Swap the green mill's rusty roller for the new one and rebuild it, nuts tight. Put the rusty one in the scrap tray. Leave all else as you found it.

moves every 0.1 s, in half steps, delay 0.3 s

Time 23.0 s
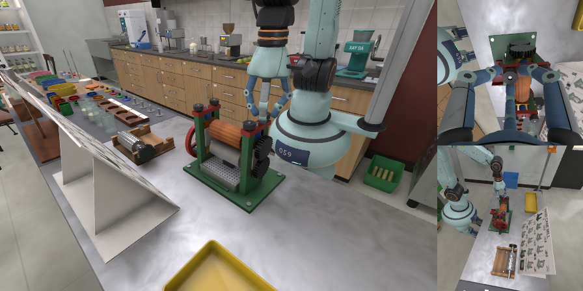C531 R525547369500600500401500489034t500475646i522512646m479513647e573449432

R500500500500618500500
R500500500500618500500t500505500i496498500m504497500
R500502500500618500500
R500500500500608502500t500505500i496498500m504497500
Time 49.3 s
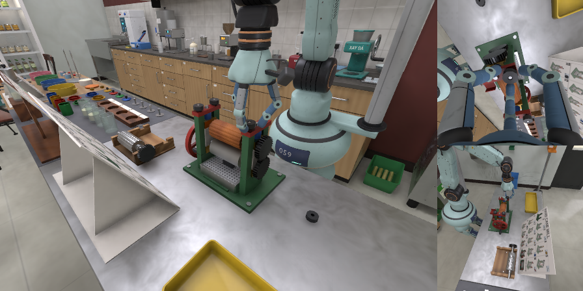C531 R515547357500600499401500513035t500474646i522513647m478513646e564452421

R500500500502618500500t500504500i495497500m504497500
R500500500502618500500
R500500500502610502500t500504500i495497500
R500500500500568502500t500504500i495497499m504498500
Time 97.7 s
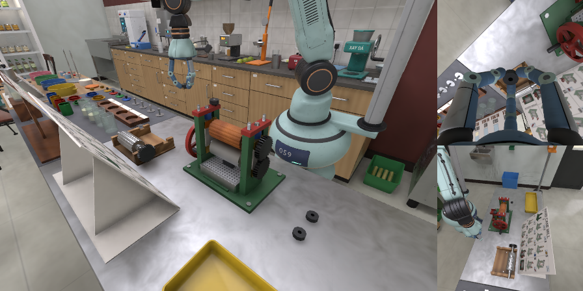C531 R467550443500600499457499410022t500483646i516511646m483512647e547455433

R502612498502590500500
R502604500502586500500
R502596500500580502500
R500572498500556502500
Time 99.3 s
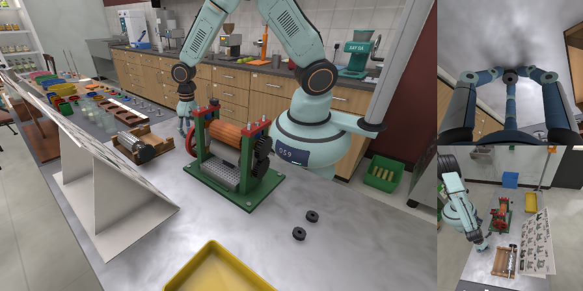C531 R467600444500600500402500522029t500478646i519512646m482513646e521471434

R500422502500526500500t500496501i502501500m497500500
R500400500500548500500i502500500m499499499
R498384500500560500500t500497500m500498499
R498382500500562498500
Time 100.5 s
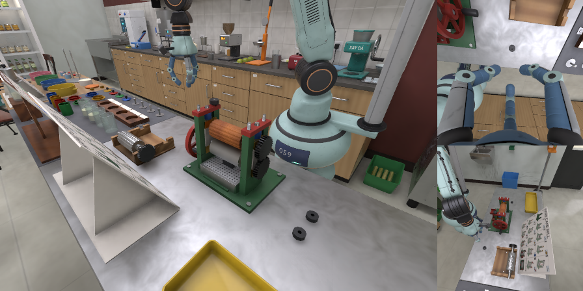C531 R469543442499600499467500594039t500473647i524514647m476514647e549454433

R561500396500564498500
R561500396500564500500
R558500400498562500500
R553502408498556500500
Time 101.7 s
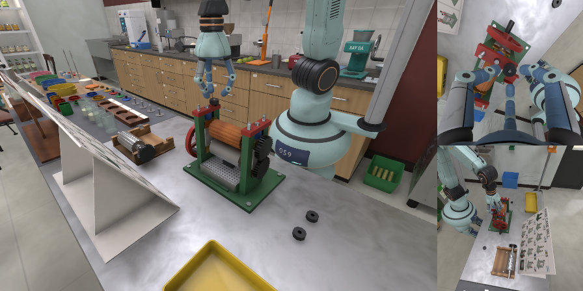C531 R494541398500600500567501575039t500473647i524514647m476514647e569449430

R502524498t500505500i496497500m504497500
R500526498
R500522498t500505500i496497500m504498500
R502514498t500505500i495497500m504498500
Rt500505500m504498500
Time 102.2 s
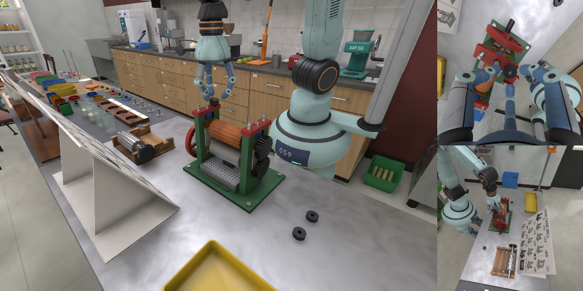C531 R494544398501600500567500575037t500474647i523513647m477514647e568450429

Rt500505500i498499500m504498500
Rt500500499i500500499m504497500
Rt500502499i498499499m501500500
Rt500508497i490494496m507496496
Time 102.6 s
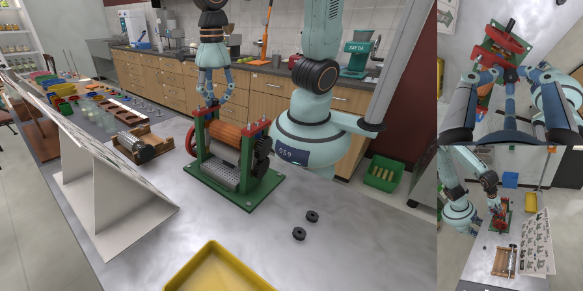C531 R494547397500600500567500575026t500480647i519511647m482511647e567450429

R500500500500492500500t500513495i485491493m512493493
R500500500500450500500t500513495i484491493m513492493
R500500500500406500500
R500500500498386500500i485490492m514494493
R500500500498382500500t500513494i484488491m517493492
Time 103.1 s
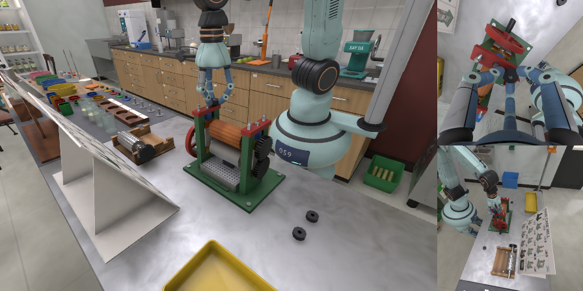C531 R494547397500600500565500576023t500481647i518510647m484509646e567450429

R500500500498382500500t500515493i483486489m519492490
R500500500498380500500i482486488m520492489
R500500500498382500500i482486489
R498500500498380500500
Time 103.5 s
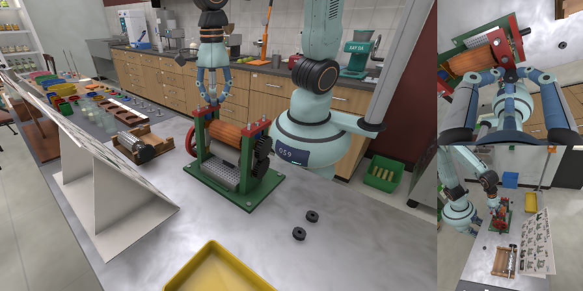C531 R494547397500600500492500600022t500482647i516511647m483508646e567450429

R498500498498382500500
R498500498498382500500
R498500498498382500500i483485489m521493489
R498500498500382500500
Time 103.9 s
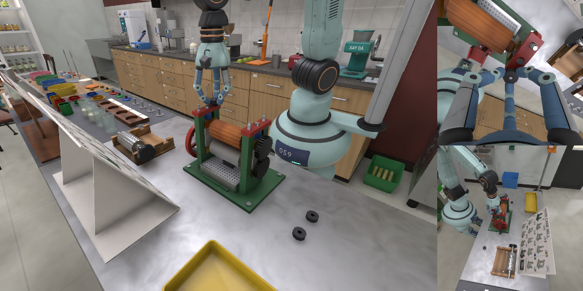C531 R495547397500600500416501555022t500482647i516511646m483508646e567450429

R498500498500382500500
R500500496498380500500
R500500496498380500500
R500500496498382500500
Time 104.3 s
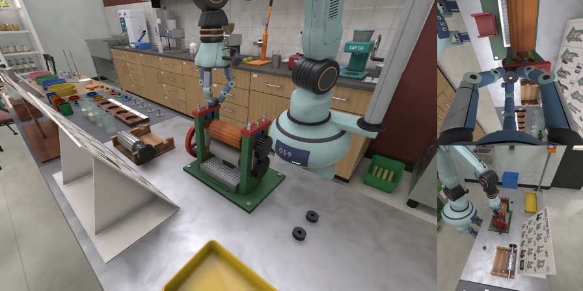C531 R494547398500600500405500469021t500482647i516510646m483508646e567450429

R500500496498380500500t500516492i483485489m521494489
R502500496498380500500
R502498496498380500500
R502498498500382500500
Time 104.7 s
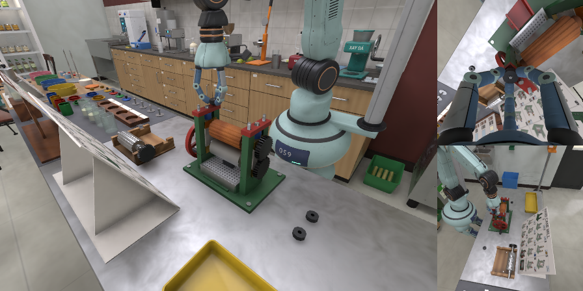C531 R494547398500600500464500407022t500481647i517510646m484508646e567450429

R502500498500380500500
R504500498498380500500t500512494i486490492m515495493
R504500498498382500500t500504498i495496498m505498498
R502500500500398500500t500499500i501501500m499500500
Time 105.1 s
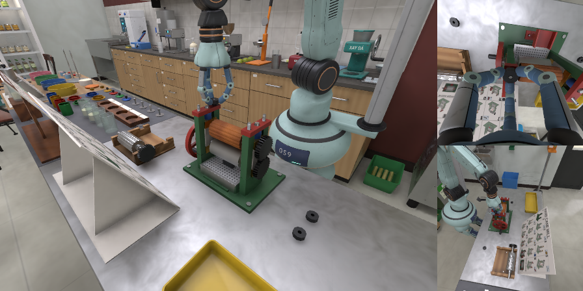C531 R494547397500600500551500414022t500481647i517509647m484508646e567450429

R502500500500480498500t500497500i502502500m497502500
R502500500500570498500t500496500i504502500m496503500
R500500500502612500500t500495499i504503499m495504500
R500500500502618500500i503502500
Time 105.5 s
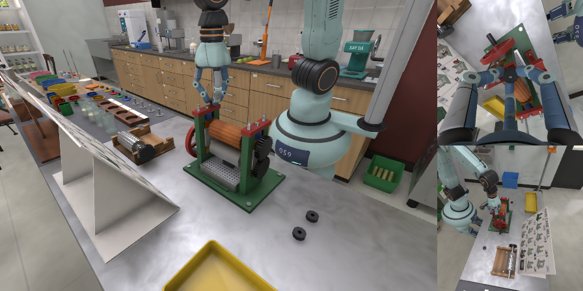C531 R494547397500600500598500482024t500480647i518510647m483508646e567450429

R500500500502618500500t500498500i501501500
R500500500502620500500
R500500500500620500500t500501500
R500500500500620500500
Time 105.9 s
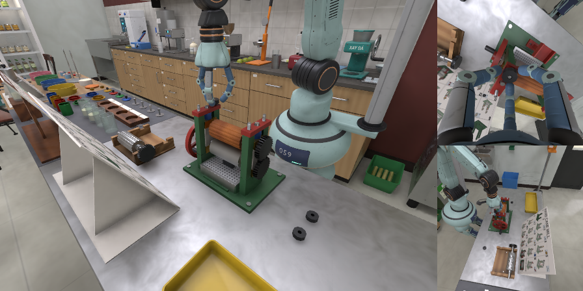C531 R494547397501600500565500424035t500474646i522512646m479512646e567450429

R500500500502618500500
R500500500502618500500
R500500500502616500500
R500500500502620500500
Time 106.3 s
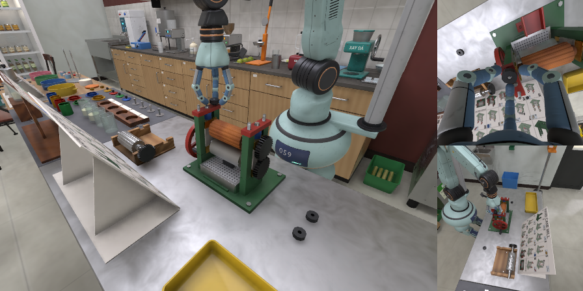C531 R494547397500600500481500402035t500474646i522513647m478513646e567450429

R500500500500618500500
R500500500500616500500
R500500500502618500500
R500502500502620500500
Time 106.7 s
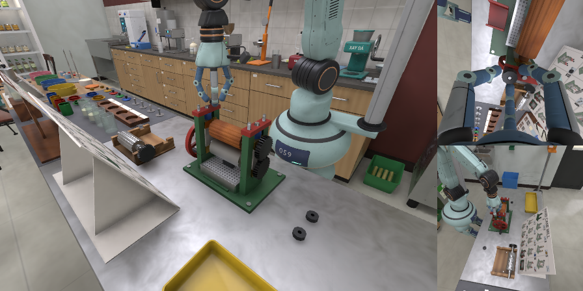C531 R494547397500600500411500455035t500475646i522513647m478513646e567450429

R500502500500618500500
R500500500500618500500
R500500500502618500500
R500500500502620500500
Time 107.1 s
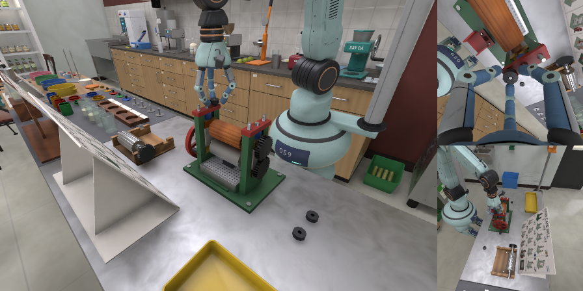C531 R494547397500600500409500541035t500475646i522512646m478513646e567450429

R500500500502618500500
R500500500502618500500t500504500i496498500m503498500
R500500500502620500500
R500500500502612500500t500504500i496498500m504498500
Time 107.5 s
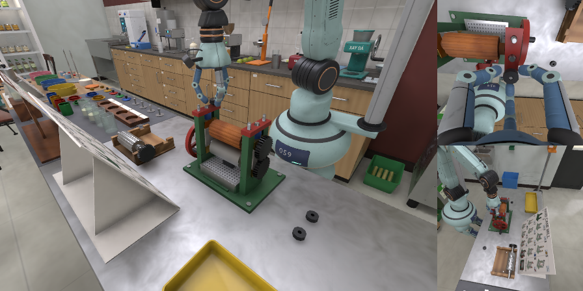C531 R494547397501600500475500597035t500475646i522512647m478513646e567450429

R500500500500568500500t500504500i499500500m504498500
R500500500500524500500t500504500
Rt500504500m504498500
Rt500503499i494497498m504498499
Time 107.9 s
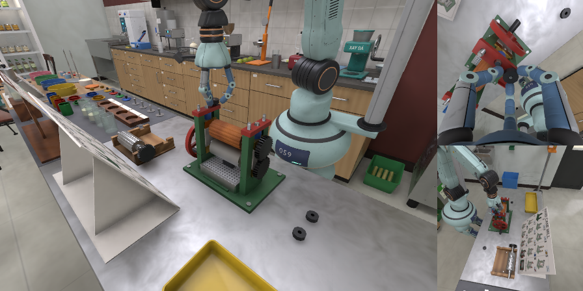C531 R494547397501600500559500581028t500479646i520511647m480511646e567450429

R500500500500490500500t500508496i487492494m511494495
R500500500500450500500t500513493i482489490m516490490
R500500500500406500500t500510495i487492493m513493493
R500500500498384500500t500508497i490493495m510495495
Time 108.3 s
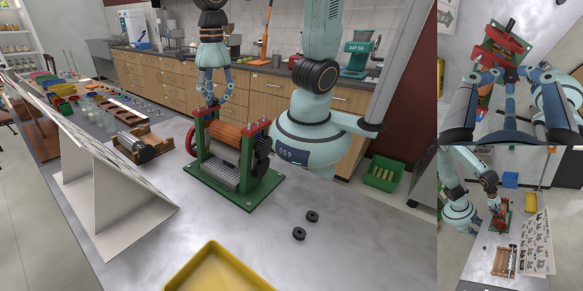C531 R494547397501600500567500574025t500481647i519511647m483510647e567450429

R500498500498380500500t500508496i489492494m512494494
R500498500498380500500t500509495i488491493m513493493
R500500500498382500500t500510495
R500500498498382500500
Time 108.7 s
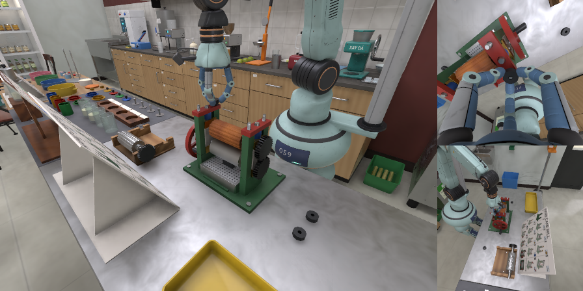C531 R494547397501600500514500599023t500482646i517511646m483509646e567450428

R500498498498380500500i489491494
R500498498498382500500
R500498498498382500500
R500498498498382500500
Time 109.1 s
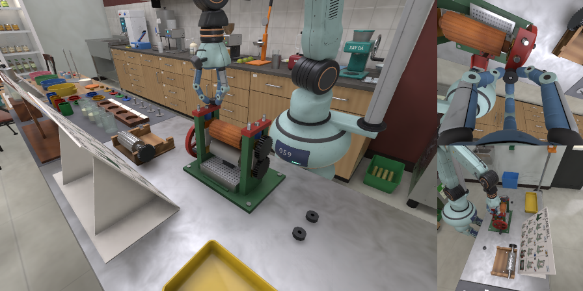C531 R494547397500600500431500573023t500482646i517511646m483509646e567450429

R500498498498382500500
R500498498498382500500
R500498498500382500500
R500498498500380500500i490490494m514495493
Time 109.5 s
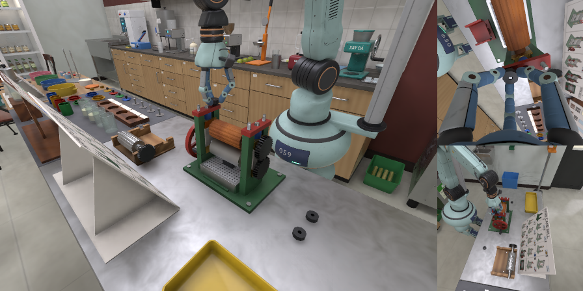C531 R494547398500600500400500491023t500482646i516511646m482509646e567450429

R500498498498382500500
R502498498498382498500
R502498498500382500500
R502498498500384500500
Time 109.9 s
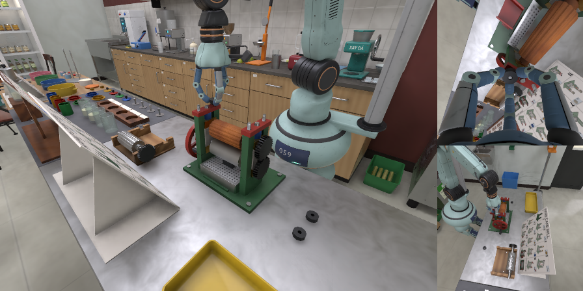C531 R494547398500600500445500416023t500481646i517510646m483509646e567450429

R502498498498382500500
R502498498498382500500
R502498500498380500500t500508497i492493496m509496496
R502498500500382500500t500503499i497498499m503498499
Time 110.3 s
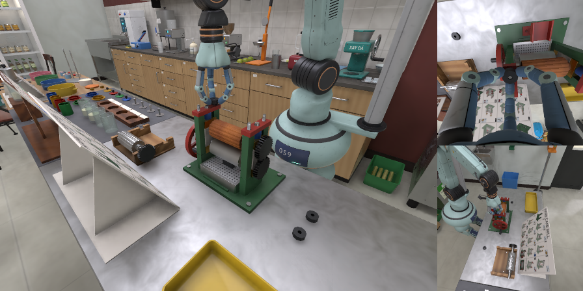C531 R494547397500600500531500405023t500481646i517510646m483509645e567450429

R502498500500398500500t500499500i501501500m499500500
R500500500500480500500t500497500i502502500m497502500
R500500500500570500500t500497500i503501500
R500500500502610500500
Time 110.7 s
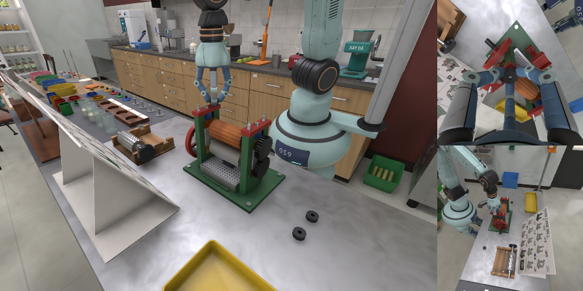C531 R494547397500600500594500465024t500480646i518510646m483509646e567450429

R500500500502618500500
R500500500500618500500t500499500
R500500500500620500500i501501500m499501501
R500500500502620500500t500498500m498501501
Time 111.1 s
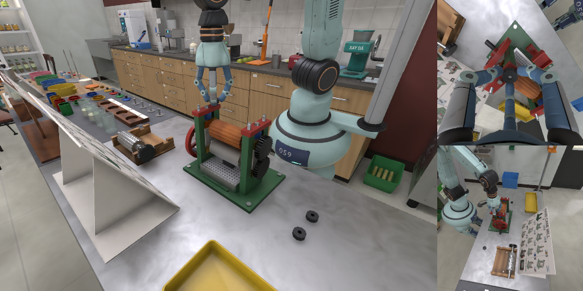C531 R494546397500600500580500440030t500477646i520511647m480511646e567450429

R500502500502620500500
R500502500500620500500m499501500
R500500500500618500500
R500498500500618500500
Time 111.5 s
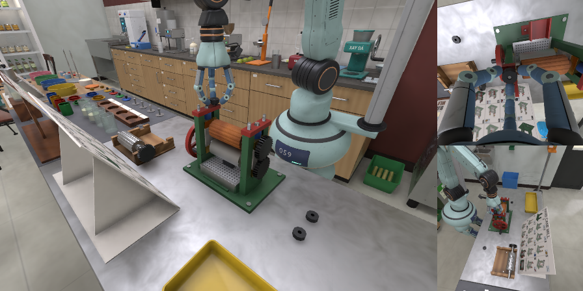C531 R494546397500600500504500400032t500476646i521512647m479512646e567450429

R500500500502618500500
R500500500502618498500
R500500500500618500500
R500500500500620500500
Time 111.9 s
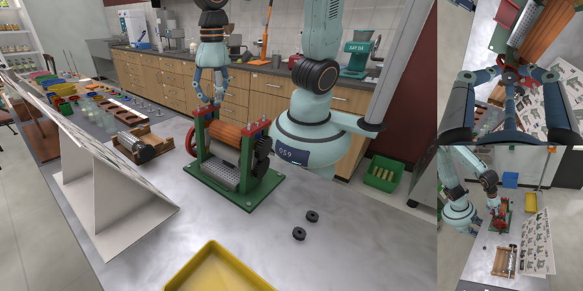C531 R494547397500600500424500435034t500475647i522512647m478512646e567450429

R500500500502618500500
R500502500502618500500
R500500500502618500500
R500500500500620500500
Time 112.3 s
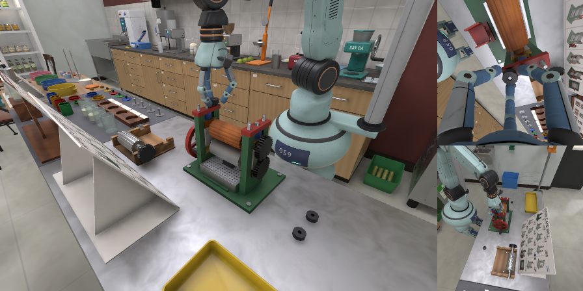C531 R494547397500600500402501520034t500475647i522512647m478512646e567450429

R500500500500618500500
R500500500502618500500
R500500500502618500500t500505500i496498500m504498500
R500500500502620500500
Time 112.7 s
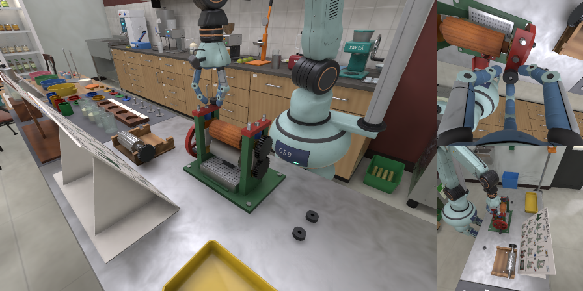C531 R494547397501600500455501589034t500475647i521512646m478512646e567450428

R500500500502610500500t500505500i496498500m504498500
R500500500502568500500t500505500i496498500m504498500
R500500500500524500500t500499500i499500500m504498500
R502500500500504500500t500502499i497499499m502498499
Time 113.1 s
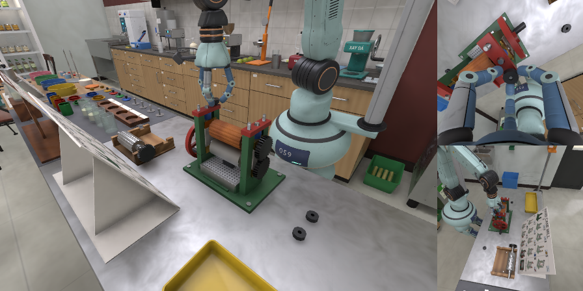C531 R494547397501600500541500591028t500478647i519511647m481511647e567450429

Rt500506497i491497496m506495496
R500500500500492500500t500509497i488495495m509494495
R500500500500450500500t500508497
R500500500498406500500m509495496
